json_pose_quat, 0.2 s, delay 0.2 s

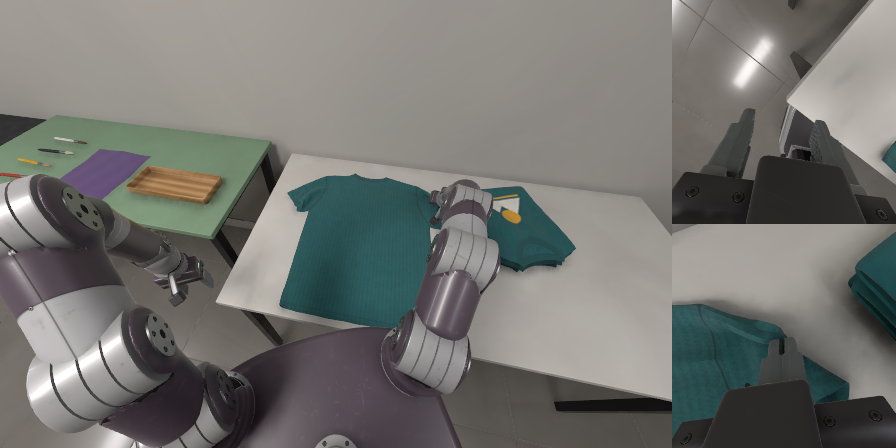R 582 -588 833, 55 -35 -76, -54 -84 -1, 3. L 383 302 910, 7 0 -100, 6 -100 0, 59. Base. Camera 16 -19 1562, 60 -14 -79, -23 -97 0
{"right": {"position": [0.582, -0.588, 0.833], "rotation": [0.095, 0.900, -0.266, 0.333], "gripper": 0.003}, "left": {"position": [0.383, 0.302, 0.910], "rotation": [0.001, -0.999, -0.031, -0.033], "gripper": 0.059}, "base": [0.000, 0.000, 0.000]}

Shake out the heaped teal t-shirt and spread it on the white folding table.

{"right": {"position": [0.570, -0.597, 0.833], "rotation": [0.099, 0.897, -0.274, 0.332], "gripper": 0.006}, "base": [-0.001, -0.001, 0.021]}
